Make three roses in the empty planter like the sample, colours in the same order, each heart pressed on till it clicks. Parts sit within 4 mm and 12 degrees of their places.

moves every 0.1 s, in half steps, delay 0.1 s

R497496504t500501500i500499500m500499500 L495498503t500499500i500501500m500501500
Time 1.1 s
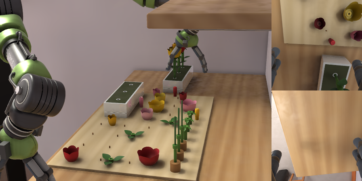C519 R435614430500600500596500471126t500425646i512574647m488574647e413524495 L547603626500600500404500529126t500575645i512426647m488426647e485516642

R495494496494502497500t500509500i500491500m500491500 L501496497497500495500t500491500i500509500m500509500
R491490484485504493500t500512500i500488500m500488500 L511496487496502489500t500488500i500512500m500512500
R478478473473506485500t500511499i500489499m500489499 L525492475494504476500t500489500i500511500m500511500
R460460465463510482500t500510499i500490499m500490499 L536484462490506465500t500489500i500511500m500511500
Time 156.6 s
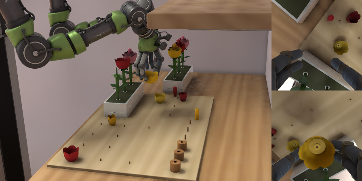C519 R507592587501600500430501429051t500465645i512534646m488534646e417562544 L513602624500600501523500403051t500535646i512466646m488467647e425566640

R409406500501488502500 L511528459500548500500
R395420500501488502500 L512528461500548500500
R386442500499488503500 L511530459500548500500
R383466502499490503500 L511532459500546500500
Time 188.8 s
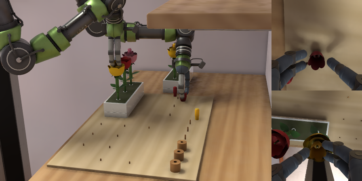C519 R480582584499600500493500400022t500480646i512518646m488519646e406565540 L541624610500600500476500403035t500527645i512475646m488475646e460556636

Rt500497500i500503500m500503500 Lt500496500i500504500m500504500
Rt500496500i500504500m500504500 Lt500496500m500504500
Rt500494500i500507500m500507500 Lt500496500i500504500m500504500
Ri500507500 Lt500501500m500504500
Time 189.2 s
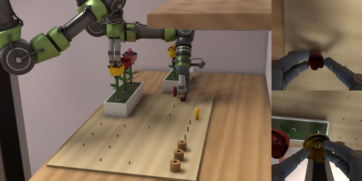C519 R480582584499600500493500400027t500477646i512520646m488522646e406565540 L541624610500600500476500403025t500521645i512479646m488480646e460556636

Ri500504500m500503500 Lt500499500i500499500m500501500
Lt500496499i500501500m500501500
hold
R497490499 L497490499m500502499
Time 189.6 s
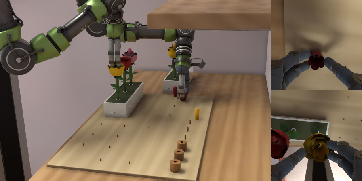C519 R480582584499600500493500400037t500472646i512526647m488526647e406565540 L541624610500600500476500403024t500521645i512480646m488481647e460556636

R499470498 L497472499i500503499m500503499
R515462495500504500500 L492448497500496500500
R548472485500510500500 L480422496500492500500
R583494475500518500500 L464404495500488500500
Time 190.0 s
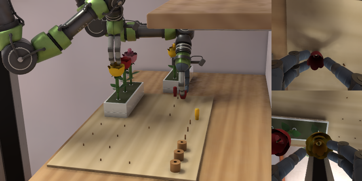C519 R480579584499600500492500400037t500472646i512526647m488526647e408564540 L541620610500600500477500403023t500520645i512480646m488480647e459556636

R606518466500524500500 L445394493500484500500
R617534462499528498500 L429394492500482500500
R621544460499532498500 L415398491500478500500
R621550460501536497500 L405404489501478502500
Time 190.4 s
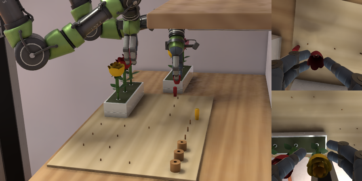C519 R499581578498600500478499403037t500472646i512526647m488526647e421560541 L532601609501600500486500401023t500520645i512480646m488481647e448561637

R619556461501538497500 L398408488501476502500
R617560462500538496500 L394414488501476502500
R616562463498538496500 L391420487498476501500
R614566464498538496500 L386428487498476501500
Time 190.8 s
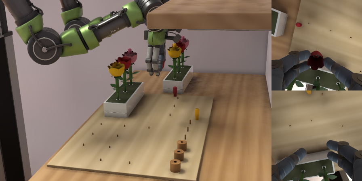C519 R518590572498600501459500409037t500472646i512526647m488526647e429557541 L518587608501600500499500400023t500520645i512480646m488481647e438564637

R612570465498536496500 L384434486499478503500
R607576468500534496500 L382444487501480502500
R597578470500530496500 L384458486501482502500
R577576475500524496500 L396480489500486500500
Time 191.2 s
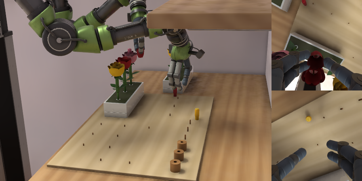C519 R537602566499600500441499419037t500472646i512526647m488526647e442550541 L498576606501600500512500401023t500520645i512480646m488481647e424566639

R552568483498518496500 L422506491500488500500
R529552490499512498500 L451520495
R512530496
R504512498
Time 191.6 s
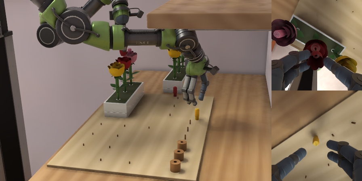C519 R549614563499600500431499428037t500472646i512526647m488526647e453541541 L483575604501600500520500402023t500520645i512480646m488481647e410566643

L497502499499500503500
hold
hold
hold
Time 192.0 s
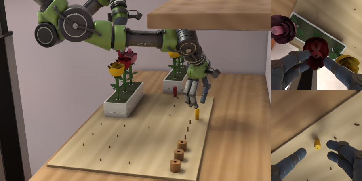C519 R549615563500600500431500428037t500472646i512526647m488526647e453541541 L483576604500600500520500402023t500520645i512480646m488481647e410566642

hold
hold
R498496501
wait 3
R496506502t500504500i500497500m500497500 L504510500503504501500
R496514502t500505500i500495500m500495500 L510522502504506500500
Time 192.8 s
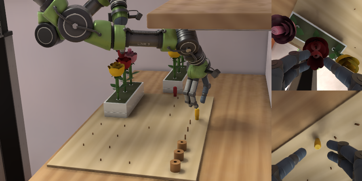C519 R549615563500600500431500428037t500472646i512526647m488526647e453541541 L483576604500600500520500402023t500520645i512480646m488481647e410566642

R496524502t500505500m500495500 L510522502504506500500
R496528502501500497500t500505500i500495500m500495500 L505516502
R496526502t500502500i500499500m500499500 L500510500
R496520500t500504499i500497500m500498500 L497510499
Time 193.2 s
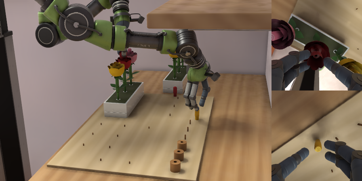C519 R549619563500600500431500428026t500478646i512521647m488521647e454540541 L485579604499600502517502401023t500520645i512480646m488481647e411566642

R497512499t500502500i500499500 L497514499
R497504499t500503499i500498499m500497499 L497516499
Rt500501500i500499500m500499500
Rt500499500
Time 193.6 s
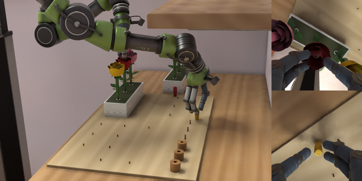C519 R549622563501600500431501428021t500481645i512519646m488519646e454540541 L485581604499600502517502401023t500520645i512480646m488481647e409566643

hold
hold
Rt500504500i500495500m500495500 Lt500499500i500501500m500502500
Lt500501500i500501500m500501500
Rt500504500i500495500m500495500 Lt500502500i500498500m500498500
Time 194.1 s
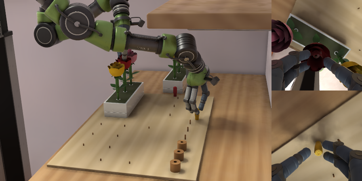C519 R549622564501600500431501428020t500481645i512518646m488518646e454540541 L485582604499600502517502401023t500520645i512480646m488480647e409566643

Rt500504500i500495500m500495500 Lt500503500i500497500m500497500
Rt500504500i500495500m500495500 Lt500503500i500495500m500495500
Rt500504500i500495500m500495500 Lt500505500i500495500m500494500
Rt500499500i500498500m500498500 Lm500496500
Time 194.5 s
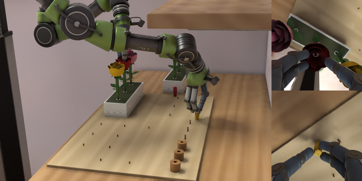C519 R549622564501600500431501428008t500486645i512511647m488512647e454540541 L485582604499600502517502401030t500524645i512477646m488477647e409566643

Rt500503499i500498499m500498499
hold
Rt500505499i500498499m500498499
R497488499 L498490501
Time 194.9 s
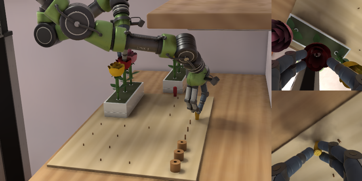C519 R549622564501600500431501428007t500487645i512511647m488511647e454540541 L485582604499600502517502401036t500527645i512474646m488474647e409566643

R496470500500498500500i500497499m500497499 L497470499
R484448503 L517462507500496500500
R466426508500496500500 L547468519500488500500
R444414514500494500500 L581492534500480500500
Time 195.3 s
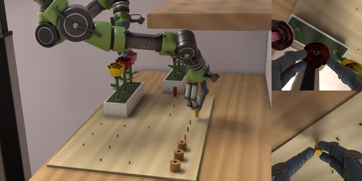C519 R549618564501600500431501427007t500487646i512511647m488511647e452542541 L485579604499600502517502401036t500527645i512474646m488474647e411566642

R425408519498492501500 L603516541500472500500
R411410524499492503500 L613536545499466498500
R404412527499492503500 L614550546499462498500
R401416529501490502500 L612560545498460496500
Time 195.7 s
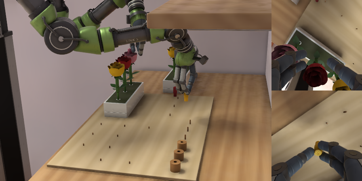C519 R538603567501600500434501425007t500487646i512511647m488511647e440551541 L501580611499600501531502405036t500527645i512474646m488474647e422566639

R396418529501490502500 L609568544500460496500
R393422528501490502500 L603578543500460496500
R392426529499490503500 L597586539500460496500
R390430530499488503500 L584594535501462497500
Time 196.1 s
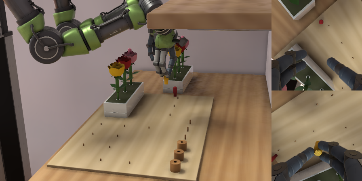C519 R521589572501600500438501421007t500487646i512511647m488511647e428558541 L521591618499600500553501415036t500527645i512474646m488474647e431565639

R391432532499488503500 L569600526501466497500
R388436531501490502500 L550594520501474497500
R386440532501490502500 L529580513500480496500
R384448532501492502500 L512556505500488496500
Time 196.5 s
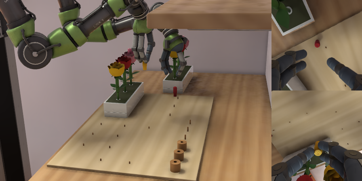C519 R502577577501600500444500417007t500487646i512511647m488511647e418561542 L534608624499600500569501427036t500527645i512474646m488474647e437564640

R386458532499492503500 L502530499
R402478528499494503500 L499512498
R427502520
R454516511501496502500
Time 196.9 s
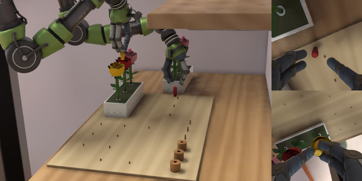C519 R484570582500600500447500415007t500487646i512511647m488511647e409564541 L536615624501600500573500431036t500527645i512474646m488474647e436564640

hold
hold
L497498499
hold
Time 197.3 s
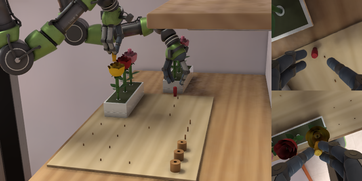C519 R478572584500600500449500414007t500487646i512511647m488511647e404565540 L536615624501600500573499431036t500527645i512474646m488474647e436564640

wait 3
R497500499
hold
hold
R501508497
R504516494
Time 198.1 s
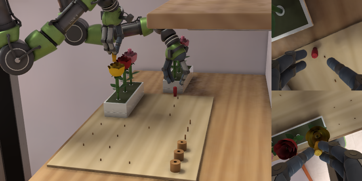C519 R478572584499600500449500414007t500487646i512511647m488511647e404565540 L536615624501600500572499431036t500527645i512474646m488474647e436564640

R507524492
R507528492502500499500
R504524494
R501516497
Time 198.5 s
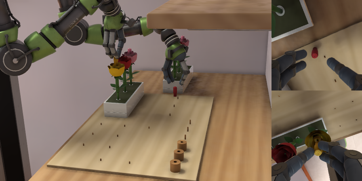C519 R480576583499600500449500414007t500487646i512511647m488511647e403565539 L536615624501600500572499431036t500527645i512474646m488474647e436564640

R497510499
R497508499
R498508501
R500508504
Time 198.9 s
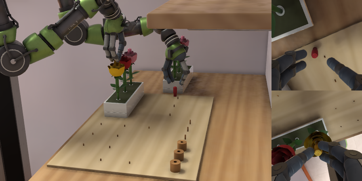C519 R480578583499600501449500414007t500487646i512511647m488511647e402565539 L536615624501600500572499431036t500527645i512474646m488474647e436564640

R500508504
R500506504
R499504503
hold
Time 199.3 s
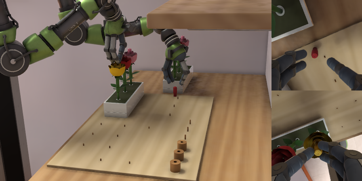C519 R480580584499600501449500414007t500487646i512511647m488511647e401565539 L536615624501600500572499431036t500527645i512474646m488474647e436564640

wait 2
R497498499t500502499i500499500m500499500 L497500499t500495500i500505500m500506500
Rt500501500i500499500m500499500 L497502499
Rt500498500i500501500m500501500 L496504500501500502500t500495500m500506500
R497498499t500497500i500503500m500503500 L496506500t500498500i500501500m500501500
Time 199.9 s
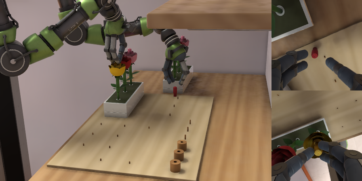C519 R480580584500600501449500414007t500487646i512511647m488512647e401565539 L536615624501600500572499431029t500524645i512477646m488478647e436564640

Rt500496500i500504500m500504500 L496508500t500497499i500502500m500503499
Rt500496500i500505500m500505500 L496514500t500498500i500503500m500502500
L497522499t500498499i500502499m500503499
Rm500502500 L497526499t500498499m500503499
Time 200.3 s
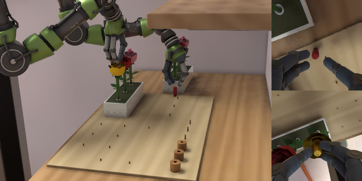C519 R480580584500600501449500414015t500483646i512515647m488515647e401565539 L535617625500600500572500431023t500520645i512480646m488481646e436564640

L497524499t500499500i500501500m500501500
L497518499t500498500i500501500m500501500
Lt500499500m500501500
Lt500499500i500501500
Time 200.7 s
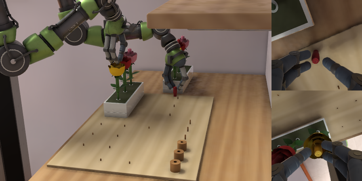C519 R480580584500600501449501414018t500482646i512517647m488517647e401565539 L535621624500600500572500431020t500519645i512481646m488483646e436564640

Lt500501501i500500501m500498501
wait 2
Lt500501500
R496496502
R495490503499500498500
R493488504
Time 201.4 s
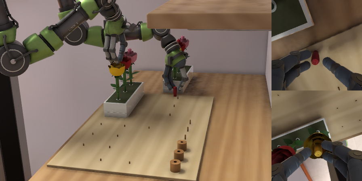C519 R480580584500600501449500414018t500482646i512517647m488517647e401565539 L535622625500600500573500431021t500520645i512481647m488482647e436564640

hold
hold
R497498499
hold
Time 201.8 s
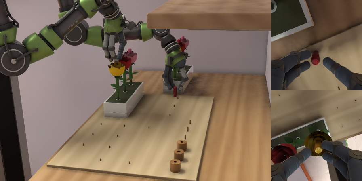C519 R480578584500600500449500414018t500482646i512517647m488517647e402565539 L535622625500600500573500431021t500520645i512481647m488481647e436564640

hold
Rt500509500i500491500m500491500
hold
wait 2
Rt500503499i500496498
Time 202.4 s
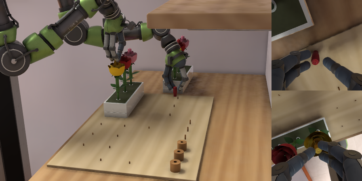C519 R480578584500600500449500414004t500489646i512510647m488510647e402565539 L535622625500600500573500431021t500520645i512481647m488481647e436564640

Rt500505498i500495498m500497499
Rt500506497i500494497m500496498
Rt500506497i500494497m500495497
Rt500506497i500494497m500495497
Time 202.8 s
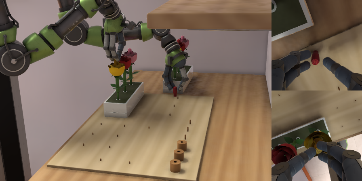C519 R480578584500600500449500414001t500491646i512508647m488509647e402565539 L535622625500600500573500431021t500520645i512481647m488481647e436564640

Rt500506498m500494497
hold
hold
R498500501
R497502504
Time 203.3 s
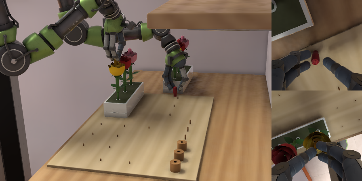C519 R480578584500600500449500414000t500491645i512508646m488509646e402565539 L535622625500600500572500431021t500520645i512481647m488481647e436564640

R497504504
R498506501
R497510499t500500501i500501501m500499500
R496514497
